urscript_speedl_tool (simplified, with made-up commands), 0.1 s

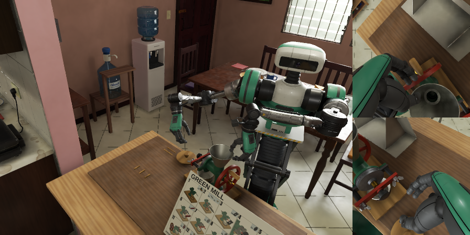R 85 800 1107, 53 85 0, -43 27 -86, 44, tips 15 18 124, 23 76 125, 6 76 125, -10 40 66, -22 39 60. L 288 720 883, -40 83 38, -44 -54 71, 22, tips 15 -28 124, 24 -65 126, 6 -65 125, -10 -40 66, -22 -39 59. Base. Camera 1026, 2 52 85, 100 -4 0

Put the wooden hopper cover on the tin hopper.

right: speedl(in_tool([-0.095, -0.061, 0.138, -0.15, -0.58, -0.28]), a=5)
right: rq_move(140)
right: set_thumb([0.000, 0.000, 0.000])
right: set_index([0.000, 0.000, 0.000])
right: set_middle([0.000, 0.000, 0.000])
right: set_ring([0.000, 0.000, 0.000])
right: set_little([0.000, 0.000, 0.000])
left: speedl(in_tool([0.000, 0.000, 0.000, 0.00, 0.00, 0.00]), a=5)
left: rq_move(197)
left: set_thumb([0.000, 0.000, 0.000])
left: set_index([0.000, 0.000, 0.000])
left: set_middle([0.000, 0.000, 0.000])
left: set_ring([0.000, 0.000, 0.000])
left: set_little([0.000, 0.000, 0.000])
set_base([0.000, 0.000, 0.00])
